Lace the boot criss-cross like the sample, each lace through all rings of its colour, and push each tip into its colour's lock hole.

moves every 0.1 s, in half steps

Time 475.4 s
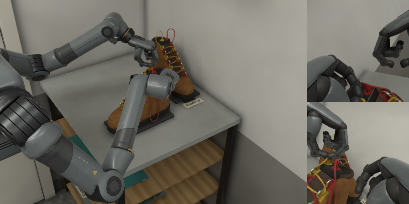C535 R509685536486585550552463577004t517532607i525561609m506544575r487540567e465693421 L497676560521597486403522504000t516462608i524451609m506456566r487458559e385677557

L500496500t503490494i499510493m500499498
L500496500t502490495m500499498r500499498
L500496500t503489495
Lm500500499
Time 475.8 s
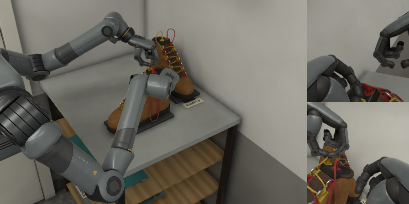C535 R509685535486585550552463577004t517532607i525561609m506544575r487540567e465693421 L497676560521597486403522504000t516462608i524451609m506455564r486457557e385677557

L500496500t503490495
hold
L500496500
hold
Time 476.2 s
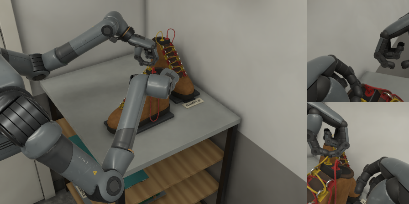C535 R509685536486585550552463577004t517532607i525561609m506544575r487540567e465693421 L497675560522597486403522504000t516462608i524451609m506455564r486457557e385677557

L500496500
hold
L498496500
Lt503489494
L500496498
